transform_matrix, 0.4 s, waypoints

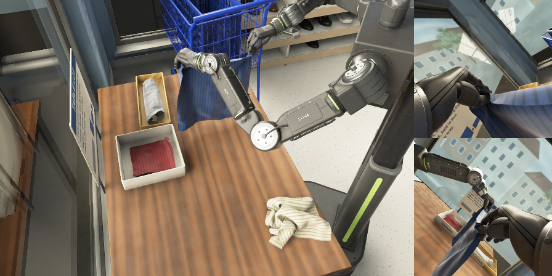R 477 -23 1154, 32 39 -86, 56 66 50, 0, tips 15 48 102, 17 57 105, 5 34 103, -11 41 102, -23 43 92. L 692 158 1155, 55 -15 -82, -79 21 -57, 0, tips 14 -31 105, 22 -40 105, 3 -41 107, -11 -39 102, -23 -40 92. Base. Camera 124 1065 1906, 31 -60 -74, -90 -43 -3
right matrix: -0.766 0.556 0.322 0.477 0.643 0.661 0.387 -0.023 0.002 0.503 -0.864 1.154; gripper: 0.000; thumb: 0.015 0.048 0.102; index: 0.017 0.057 0.105; middle: 0.005 0.034 0.103; ring: -0.011 0.041 0.102; little: -0.023 0.043 0.092
left matrix: -0.259 -0.793 0.552 0.692 -0.966 0.214 -0.146 0.158 -0.003 -0.570 -0.821 1.155; gripper: 0.000; thumb: 0.014 -0.031 0.105; index: 0.022 -0.040 0.105; middle: 0.003 -0.041 0.107; ring: -0.011 -0.039 0.102; little: -0.023 -0.040 0.092
base: 0.000 0.000 0.000

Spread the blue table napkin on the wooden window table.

right matrix: -0.775 0.549 0.313 0.476 0.632 0.674 0.383 -0.022 -0.001 0.494 -0.869 1.147; thumb: 0.015 0.061 0.095; index: 0.018 0.044 0.102; middle: 0.004 0.033 0.102
left matrix: -0.259 -0.793 0.552 0.691 -0.966 0.214 -0.145 0.160 -0.003 -0.571 -0.821 1.147; thumb: 0.015 -0.055 0.094; index: 0.016 -0.029 0.100; middle: 0.004 -0.032 0.102; ring: -0.011 -0.038 0.102
base: 0.000 0.000 -0.001
